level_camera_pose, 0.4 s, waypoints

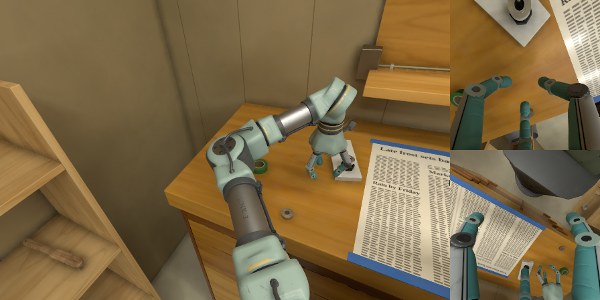R 348 349 217, 0 100 0, -88 0 48, 142, tips 0 -82 147, 71 41 147, -71 41 147. L 224 538 548, 2 100 4, 87 0 -49, 52, tips 0 34 146, 29 -17 146, -29 -17 146. Camera 631, -7 62 78, 99 12 0
R587587304500600500412500548142t500500500i500500500m500500500 L556635387502600504587500451052t500500500i500500500m500500500

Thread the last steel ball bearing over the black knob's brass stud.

L527644367501600502587501451051
